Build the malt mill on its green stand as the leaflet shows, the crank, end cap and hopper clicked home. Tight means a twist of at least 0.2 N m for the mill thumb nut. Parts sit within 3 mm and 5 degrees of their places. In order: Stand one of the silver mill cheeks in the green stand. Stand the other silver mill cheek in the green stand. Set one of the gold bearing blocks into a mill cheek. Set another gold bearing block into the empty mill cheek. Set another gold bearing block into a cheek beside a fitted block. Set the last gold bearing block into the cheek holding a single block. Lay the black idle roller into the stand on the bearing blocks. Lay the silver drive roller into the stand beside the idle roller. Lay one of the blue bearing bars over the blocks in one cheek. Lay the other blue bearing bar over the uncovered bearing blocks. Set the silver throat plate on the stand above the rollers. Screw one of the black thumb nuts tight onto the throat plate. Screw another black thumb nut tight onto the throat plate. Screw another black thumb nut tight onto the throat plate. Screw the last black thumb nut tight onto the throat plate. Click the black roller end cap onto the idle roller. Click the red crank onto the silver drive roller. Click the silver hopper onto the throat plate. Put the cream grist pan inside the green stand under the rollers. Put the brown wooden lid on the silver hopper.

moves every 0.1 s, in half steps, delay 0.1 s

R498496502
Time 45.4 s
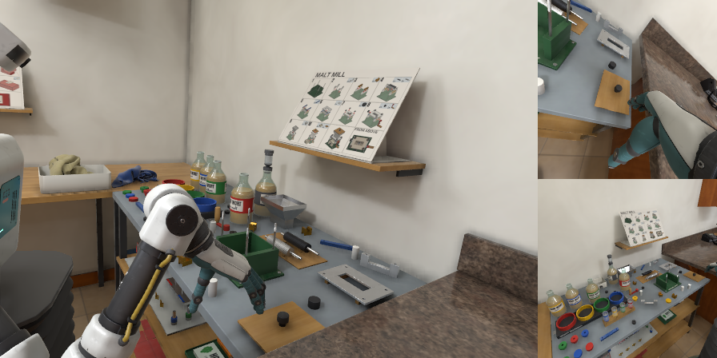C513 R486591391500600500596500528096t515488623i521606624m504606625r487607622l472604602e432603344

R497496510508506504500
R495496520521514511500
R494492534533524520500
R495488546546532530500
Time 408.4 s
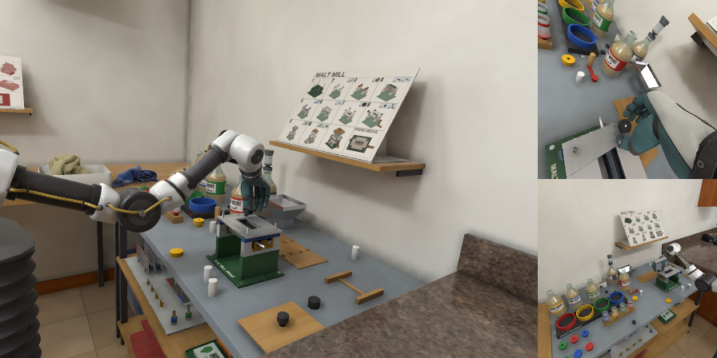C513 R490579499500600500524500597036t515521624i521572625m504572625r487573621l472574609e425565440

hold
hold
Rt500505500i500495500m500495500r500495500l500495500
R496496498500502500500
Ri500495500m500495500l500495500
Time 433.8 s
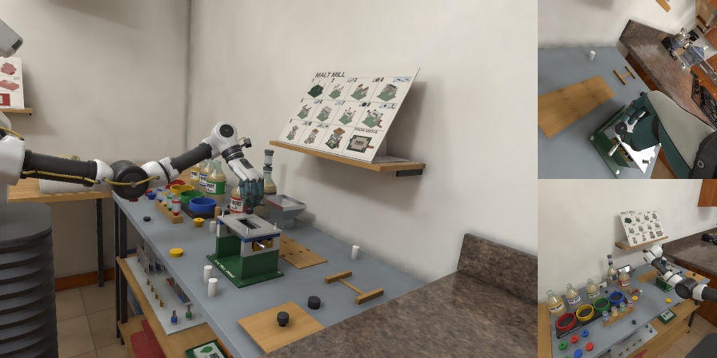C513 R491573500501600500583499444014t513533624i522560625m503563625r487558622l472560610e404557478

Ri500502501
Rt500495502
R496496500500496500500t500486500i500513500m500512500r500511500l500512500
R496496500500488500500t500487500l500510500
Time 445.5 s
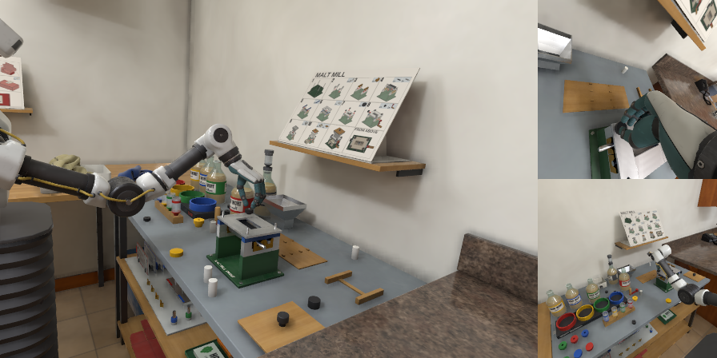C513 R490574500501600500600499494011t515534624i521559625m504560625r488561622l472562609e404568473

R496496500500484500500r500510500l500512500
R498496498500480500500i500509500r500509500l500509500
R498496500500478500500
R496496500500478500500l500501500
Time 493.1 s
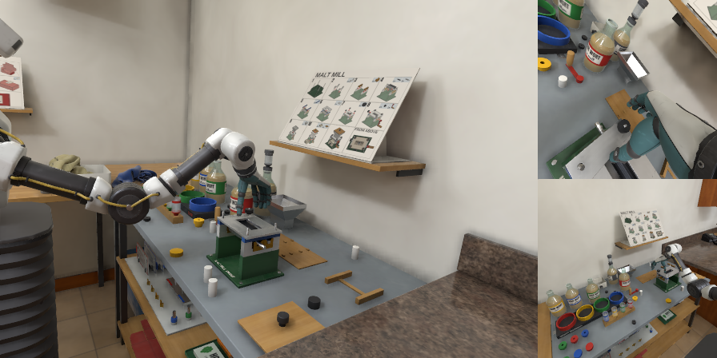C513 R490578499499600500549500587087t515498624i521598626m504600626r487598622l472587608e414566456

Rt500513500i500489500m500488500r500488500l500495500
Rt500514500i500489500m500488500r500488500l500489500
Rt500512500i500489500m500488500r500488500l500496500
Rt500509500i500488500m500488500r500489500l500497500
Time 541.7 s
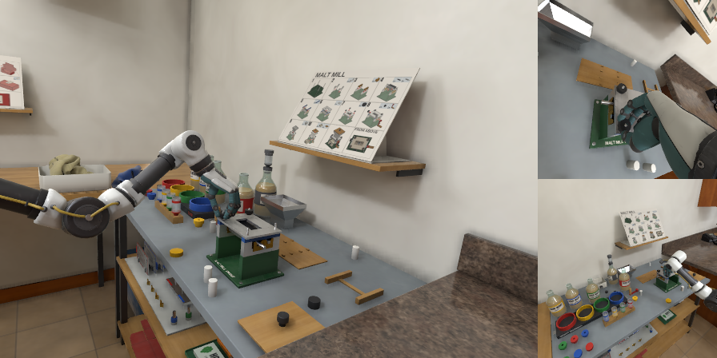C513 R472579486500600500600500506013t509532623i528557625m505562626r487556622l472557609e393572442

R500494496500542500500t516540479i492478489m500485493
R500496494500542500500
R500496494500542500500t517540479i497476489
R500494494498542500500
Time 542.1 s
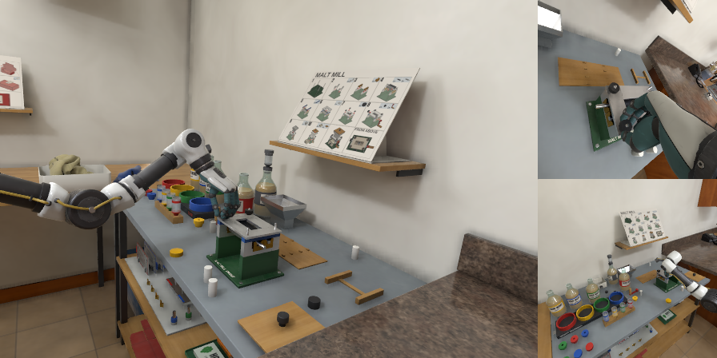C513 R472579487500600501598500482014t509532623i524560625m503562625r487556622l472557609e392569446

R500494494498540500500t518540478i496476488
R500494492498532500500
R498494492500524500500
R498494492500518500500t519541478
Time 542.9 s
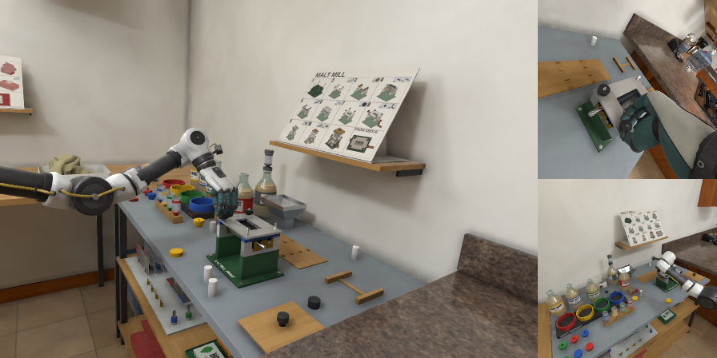C513 R472579487501600500591500458015t512532623i523560625m502562625r487556622l472557609e390563452

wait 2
Rt514534484i497478491m502487495
Rt506514496i498492497m501495498
Rt499499500i500501500m500501500r500501500l500501500
R498496496t499497500i500503500m500503500r500503500l500503500
Rt500495500i500505500m500505500r500506500l500506500
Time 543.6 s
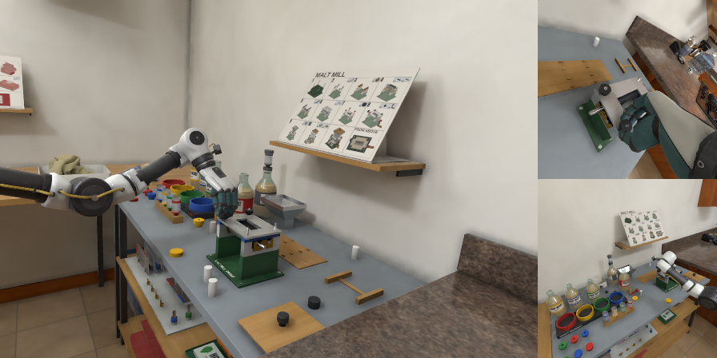C513 R472579487500600500591500458017t513530624i523562626m502563626r487556622l472557609e390563452

Rt502490500i500511500m501510500r500516500l498514500
Rt503491500i499510499m501507499r500514500l499514500
R496490500t502496501i498505500m501503500l500510500
R496468500i498500500m501500500
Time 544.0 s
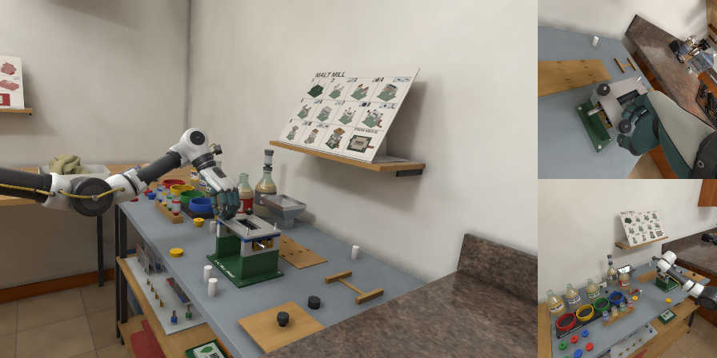C513 R472579486500600500590500457037t515520624i523573625m503572625r487571622l471571609e390563452

R494448506500498500500i499499500m501500500r500501500l501502500
R482452535500482500500
R468472572500464500500
R454490607500448500500
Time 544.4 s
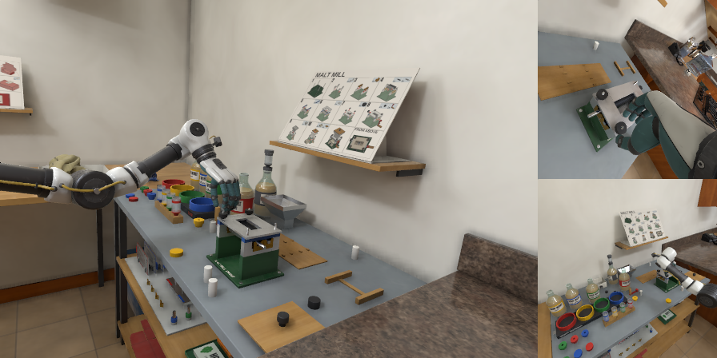C513 R471572489500600500592500460036t515521625i521572625m504572625r487572622l472574609e390558455

R445500623500440500500
R437508628500438498500
R433512626500438496500
R428520620502442494500
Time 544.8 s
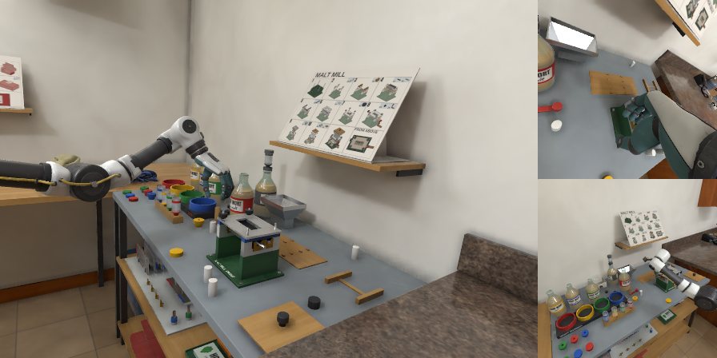C513 R460573515500600499600500503036t515521625i521572625m504572625r487572622l472574609e380556465

R422526616504442492500
R416536611504444492500
R414540605504448492500
R415544595504452492500
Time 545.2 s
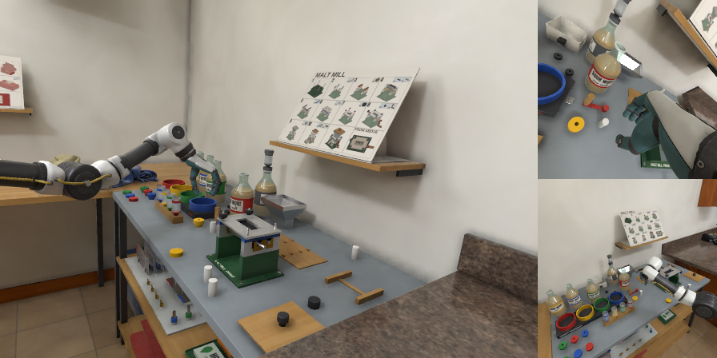C513 R446579538505600501591495541036t515521625i521572625m504572625r487572622l472574609e371559470

R422542580506458494500
R437536560506468496500
R454524541506478498500
R473512521
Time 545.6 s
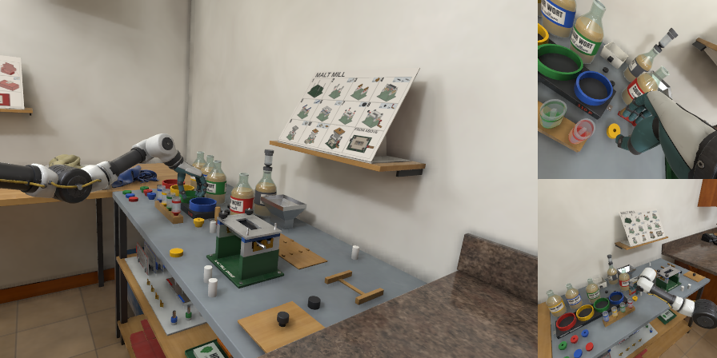C513 R432587553508600505577490563036t515521625i521572625m504572625r487572622l472574609e364563472

R486504507502496500500
hold
hold
hold
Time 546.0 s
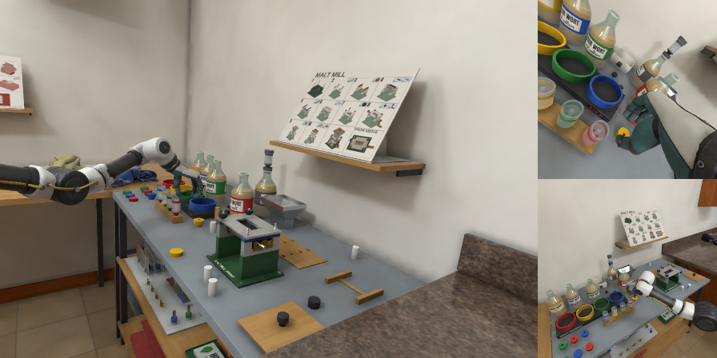C513 R430589555508599507575489565036t515521625i521572625m504572625r487572622l472574609e364563472

hold
hold
R500496498
hold
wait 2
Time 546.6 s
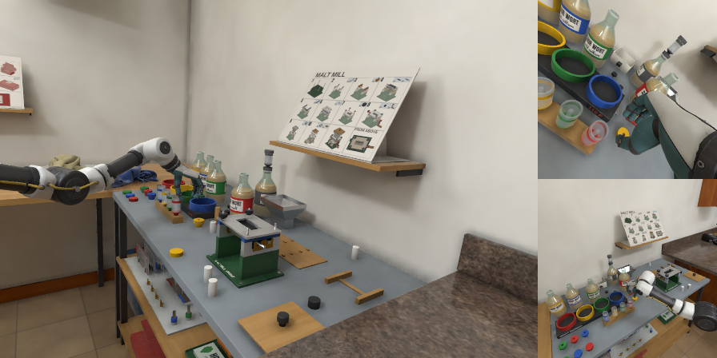C513 R430589555508599507575489565036t515521625i521572625m504572625r487572622l472574609e364563472

hold
B503500500
B509499500
B516498500
B522497500
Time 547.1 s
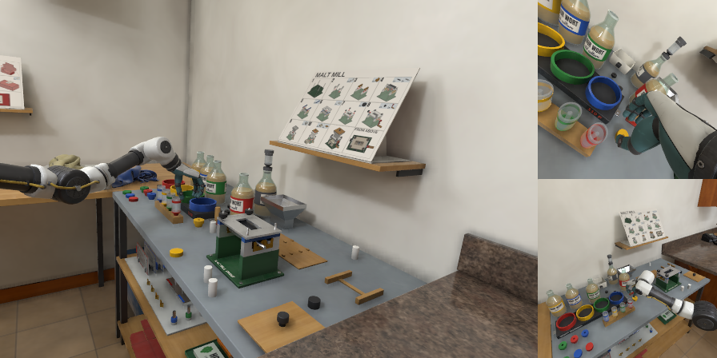C513 R432588558508599507575489565036t515521625i521572625m504572625r487572622l472574609e366563475

B527496500
B532496501
B536496501
B540495500
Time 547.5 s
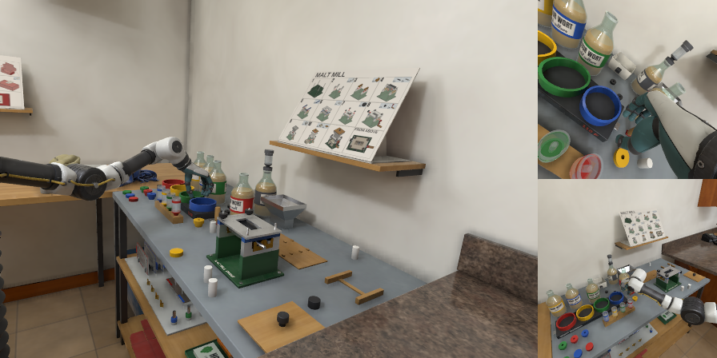C513 R440589570508599507575489565036t515521625i521572625m504572625r487572622l472574609e373563487

B542494500
B544494500
B545494501
B545494501
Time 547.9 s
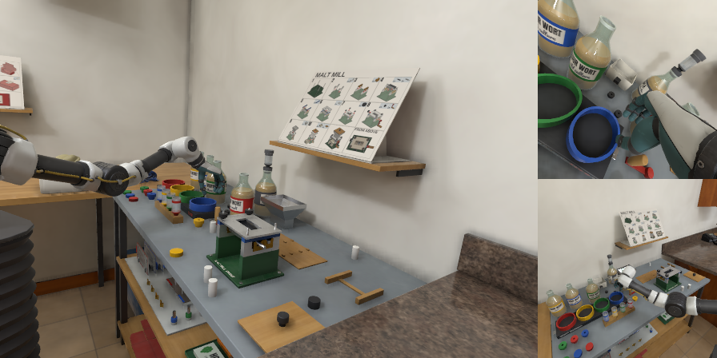C513 R450589586508599507575490565036t515521625i521572625m504572625r487572622l472574609e384563503

B543495500
B541495500
B538495500
B534495501
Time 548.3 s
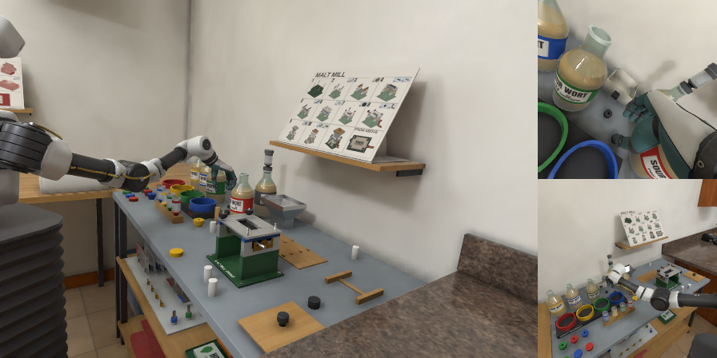C513 R458589599508599507575490565036t515521625i521572625m504572625r487572622l472574609e391563514

B530496500
B525497500
B519498500
B512498501
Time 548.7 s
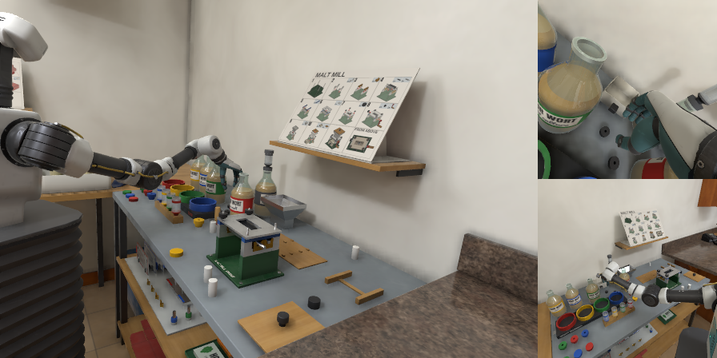C513 R465589610508599507575490565036t515521625i521572625m504572625r487572622l472574609e398564525

B506499500
hold
hold
hold
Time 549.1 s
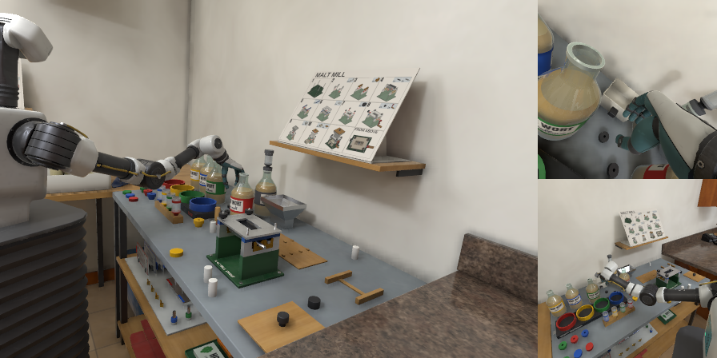C513 R466589611508599507575489565036t515521625i521572625m504572625r487572622l472574609e400564528

hold
R496528500
R492556498500498500500
R490572497
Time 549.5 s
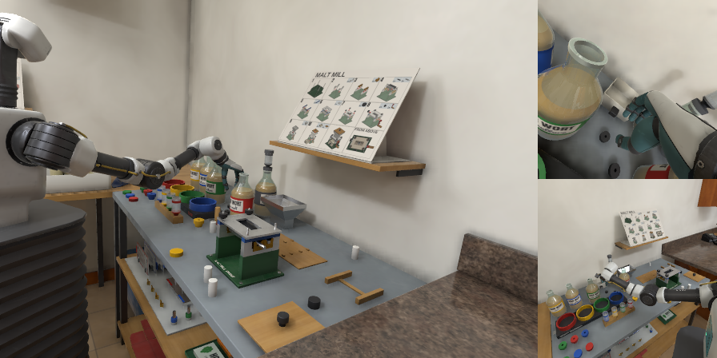C513 R466594611508599507575490566036t515521625i521572625m504572625r487572622l472574609e400566527

R490558499500496500500
R492532498
R494510498
hold
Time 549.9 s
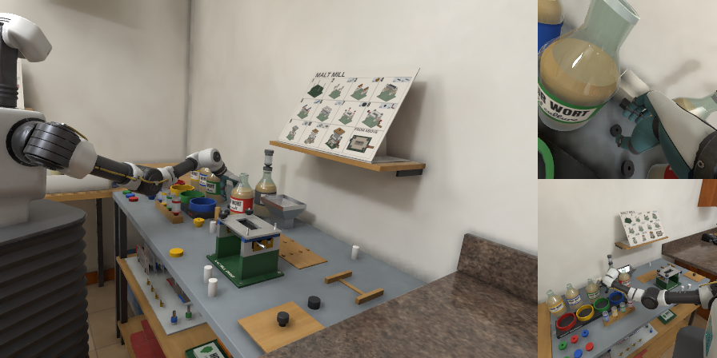C513 R465602611508599507573490567036t515521625i521572625m504572625r487572622l472574609e399569526

hold
hold
R500518498
R500538498
R500548498
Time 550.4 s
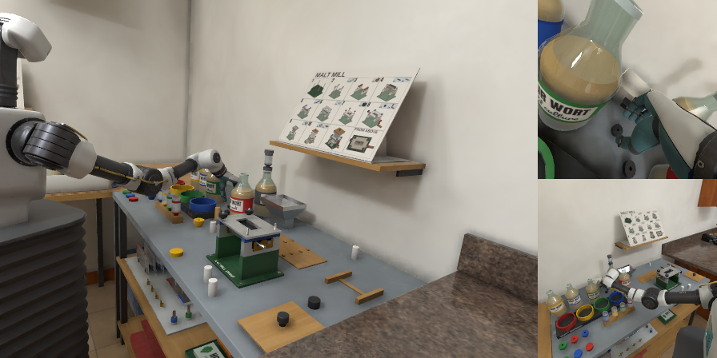C513 R465606611507599507574490567036t515521625i521572625m504572625r487572622l472574609e399570526

R500540500t500506500i500496500m500495500r500494500l500495500
R500524500
Rt500506500i500496500m500495500r500494500l500495500
Rt500506500i500496500m500495500r500494500l500495500
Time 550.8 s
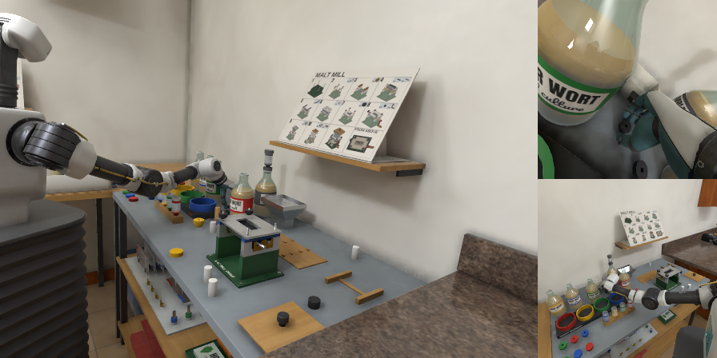C513 R466612612507599507574490567028t515526625i521569625m504568625r487567622l472570609e399570526

Rt500506499i500496500m500495500r500494500l500495500
Rt500505499i500496500m500495500r500494500l500495500
Rt500500499i500495500m500500499r500494500l500495500
Rt500505499i500499500m500499499r500498500
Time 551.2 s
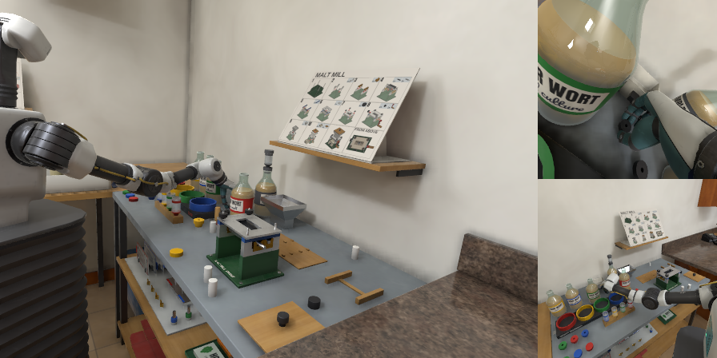C513 R466612612507599507574490567021t515529625i521565625m504564626r487560622l472564609e399570526

Rt500511498i499497499m500497499
Rt501515496i499496498m500496499
R498484498t501514496i499494498m500495499
R498464496t501514496i500492498m500494498l500499500
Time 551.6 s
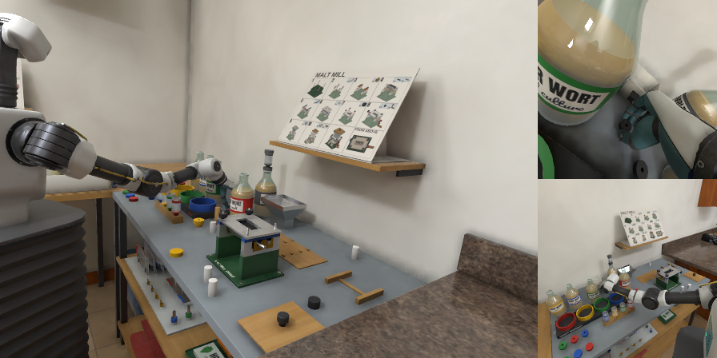C513 R466612612507599507574490567019t516531624i521565625m504565626r487559622l472562609e399570526

R501434490500494502500t500512497
R505414478498484508500m501493498
R506392468499468512500
R498376462501454514500t500514496
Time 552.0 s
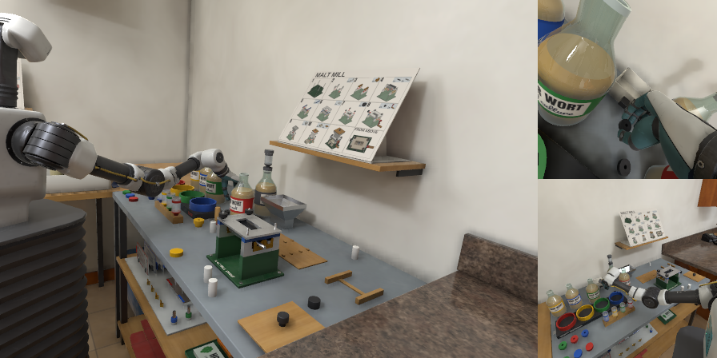C513 R467597608502600507567493574019t516531625i521564625m504565626r487559622l472561609e403569524

R486366459503442510500
R474362455504434504500
R465370454506432496500
R463386454508436492500
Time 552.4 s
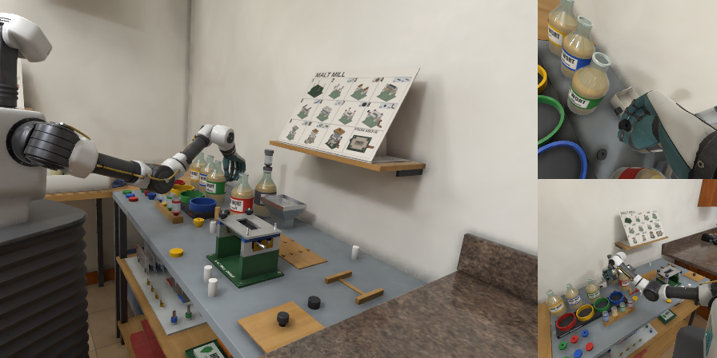C513 R463572600497600509531492595019t515531625i521564625m504565626r487559622l472561609e412564521

R466410460505446490500
R474432465505458490500
R481456477504472494500
R489478489502486498500
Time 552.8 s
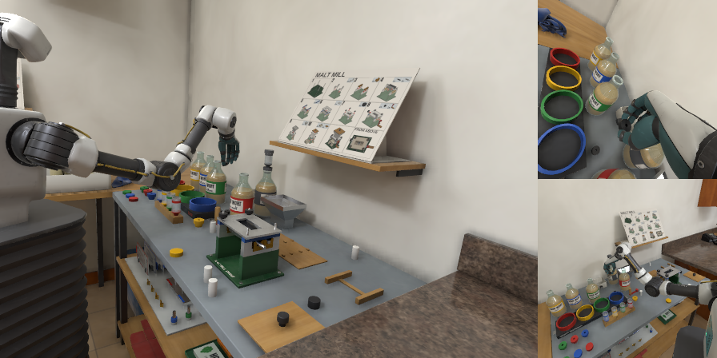C513 R458559594501599512503488599019t515531625i521564625m504565626r487559622l472561609e415562519

hold
hold
hold
R498496498 B500500499
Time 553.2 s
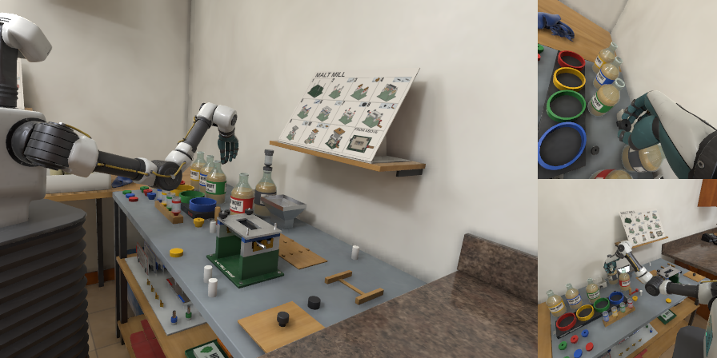C513 R458558594500599512500488599019t515531625i521564625m504565626r487559622l472561609e417561519

B498497492
B493491480
R500496494500500500500 B488485465
B483480452
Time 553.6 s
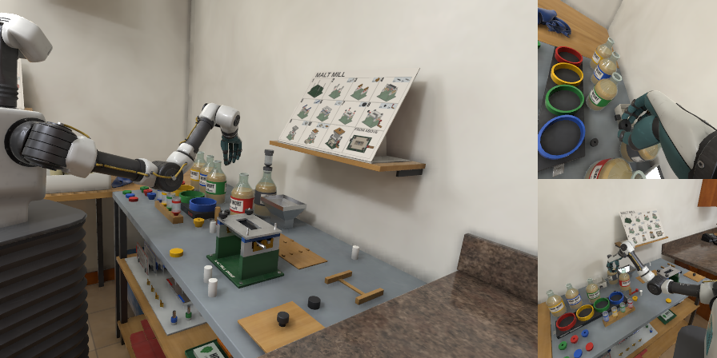C513 R463558586501599512504488599019t515531625i521564625m504565626r487559622l472561609e419561514

B479475441
B476472434
B474470428
B473470426
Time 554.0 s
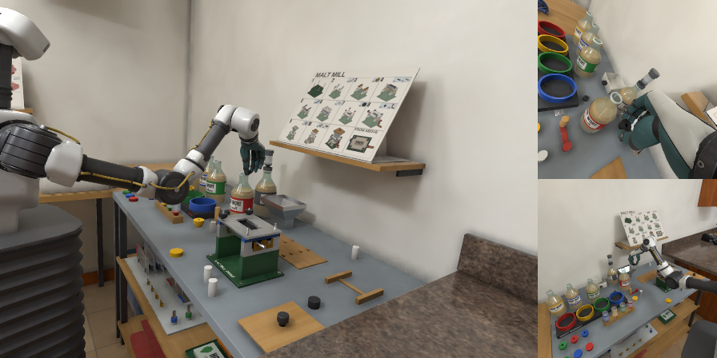C513 R491558537503599512524488596019t515531625i521564625m504565626r487559622l472561609e433562475

B474471427
B476473432
B479475441
B482479450
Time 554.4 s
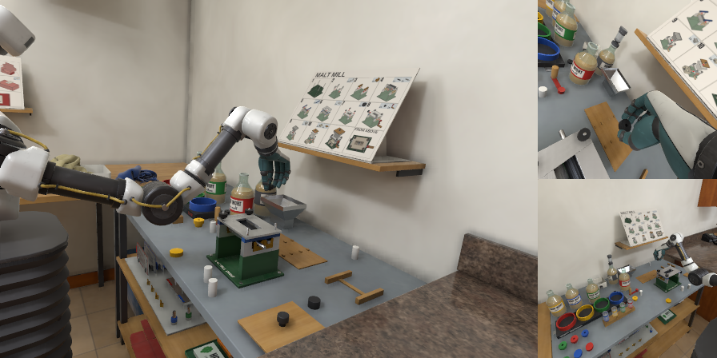C513 R505558492505599511541488590019t515531625i521564625m504565626r487559622l472561609e436561447

B487485464
B492491477
hold
hold
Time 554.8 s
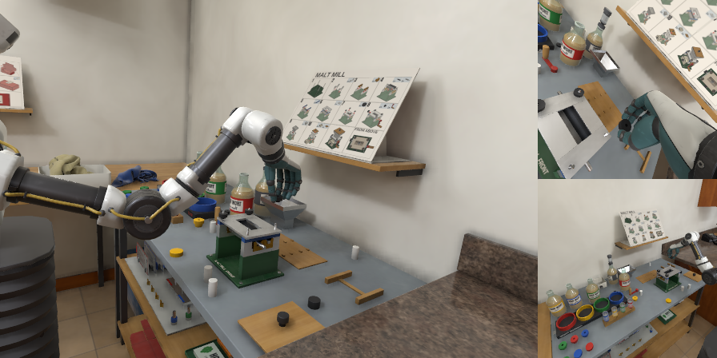C513 R509558468506599511550487586019t515531625i521564625m504565626r487559622l472561609e436561425

hold
hold
hold
hold
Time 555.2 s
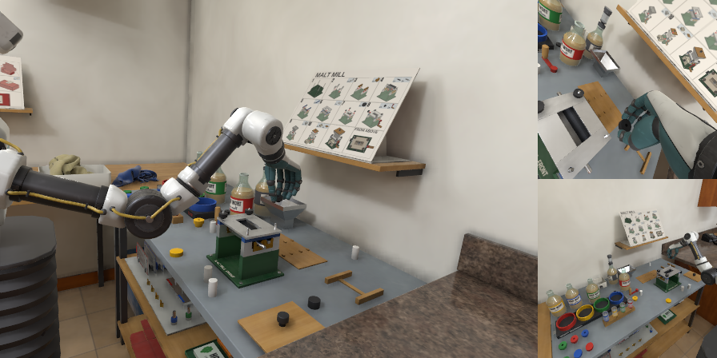C513 R510558469506599510550488586019t515531625i521564625m504565626r487559622l472561609e436561425

hold
hold
R498518504498500500500
R498538504498498502500
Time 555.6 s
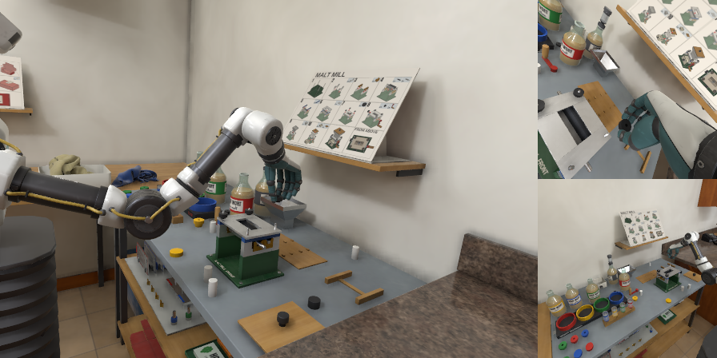C513 R510559469506599510550488586019t515531625i521564625m504565626r487559622l472561609e436562425

R498556506496498504500
R498552506
R496542504
R496528502
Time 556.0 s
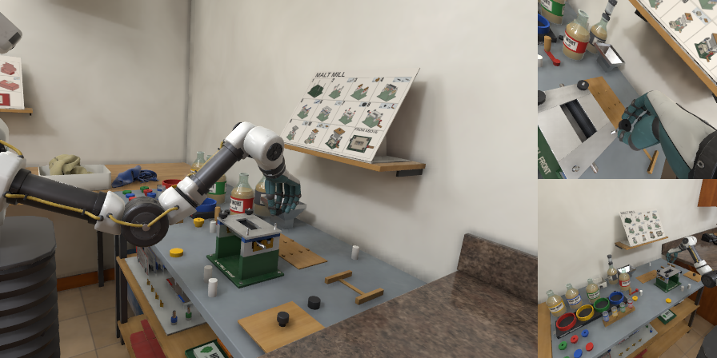C513 R510570470504600509549491587019t515531625i521564625m504565626r487559622l472561609e434567425

R496512500
hold
hold
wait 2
R496498500498500498500
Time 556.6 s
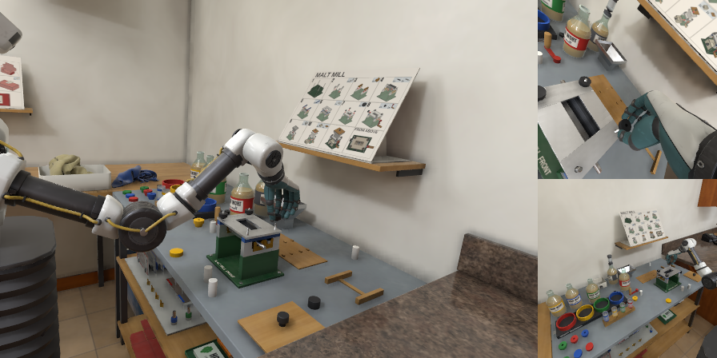C513 R510572470504600509549490587019t515531625i521564625m504565626r487559622l472561609e434568424

R496502500494500496500
R496506500494500496500
R496506500
R498506498m500493497
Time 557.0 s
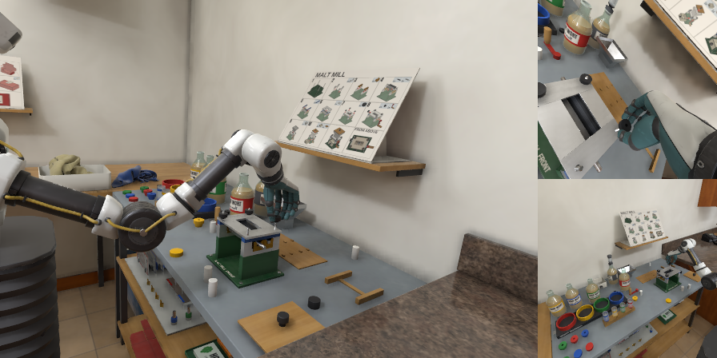C513 R510574470506600506549492587019t515531625i521564625m504565626r487559622l472561609e433569425

R498504500
R498506500
R496506500
R496508500
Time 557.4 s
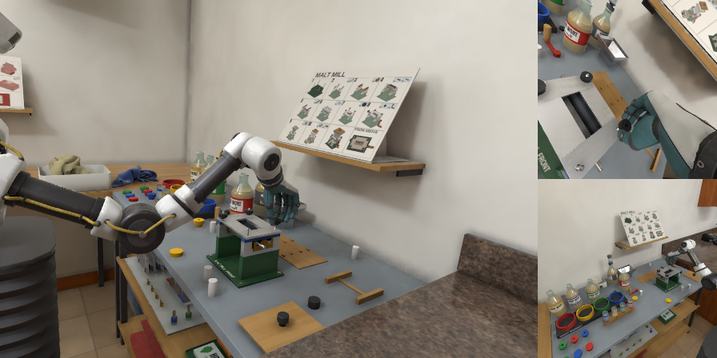C513 R510575470506600506549492587019t515531625i521564625m504564625r487559622l472561609e433570425

R496508500
R496510500
R496510500
R498508500
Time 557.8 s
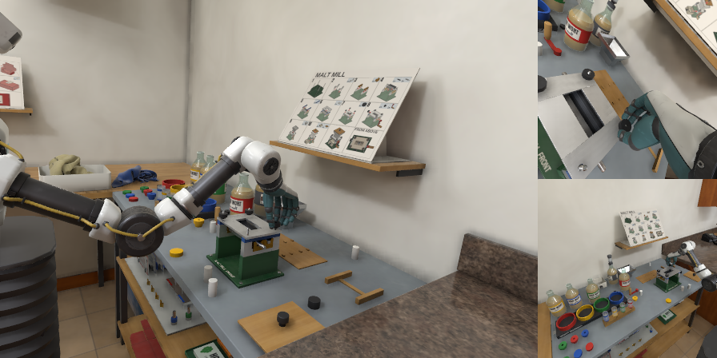C513 R510578470506600506549492587019t515531625i521564625m504564625r487559622l472561609e432571424

hold
hold
R498496500
hold
hold
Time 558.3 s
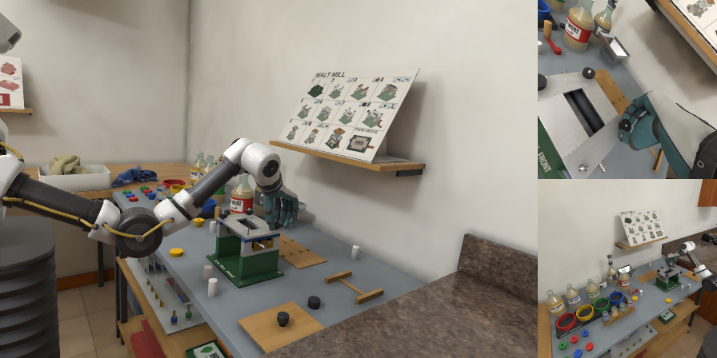C513 R510578470506600506549492587019t516531625i521564625m504564625r487559622l472561609e432572424

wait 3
R496496502500544500500
R496498504500588500500
R496498504500614498500
R498496504498618498500
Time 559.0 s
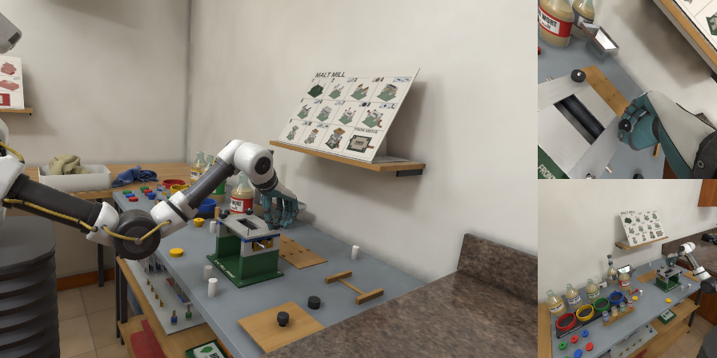C513 R510578470507600504571492570018t515531625i522564625m504564625r487559622l472561609e428575428

R498498504498620500500
R498496504498622500500
R498496502498610498500
R500496502498594498500
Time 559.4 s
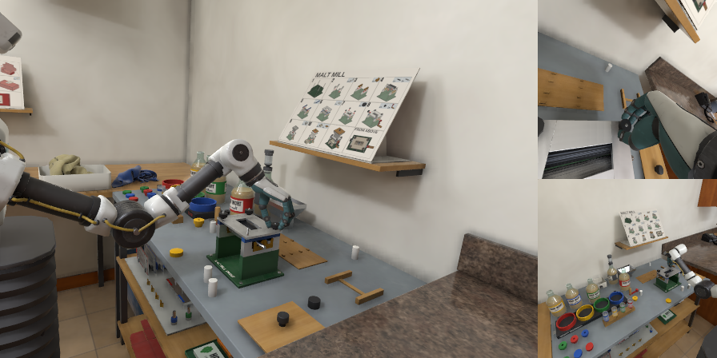C513 R510578470507600498600493498018t515531625i522564625m504564625r487559622l472561609e421573443

R500496502498584500500t501512497m501495498
R504498496504560504500t500506499i499497499m500498499
R509502487511528509500t500499500i500501500m500501500
R518502491513502509500t500498500i500503500m500503500r500503500l500503500
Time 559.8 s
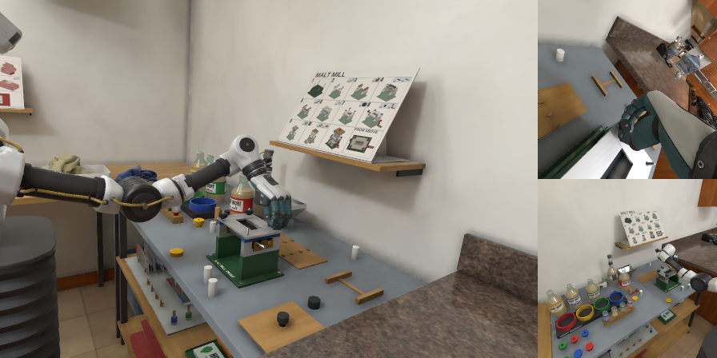C513 R511578470503600496582495443020t514529625i521563625m504564625r487559622l472561609e424559449

R528502500506488506500t501498499i500506500m500506500r500505500l500505500
R534500504502480502500t501498499i500505500m500505500r500510500l500509500
R538500498500478500500t502502498r500509500l500509500
R529498482500478498500t502506498
